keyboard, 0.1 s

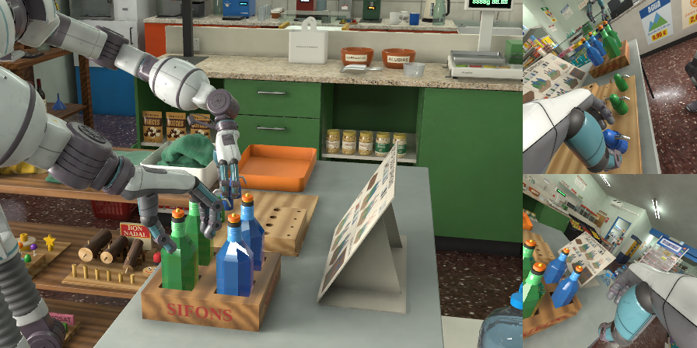R -129 488 1119, 29 95 12, 87 -32 37, 49, tips 22 23 153, 30 93 154, 6 93 154. L -99 673 1875, 0 100 0, -28 0 96, 53, tips 22 -21 153, 34 -95 155, 9 -95 154. Camera 743, 0 32 95, 100 -1 0

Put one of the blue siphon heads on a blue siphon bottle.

L> f8 s1
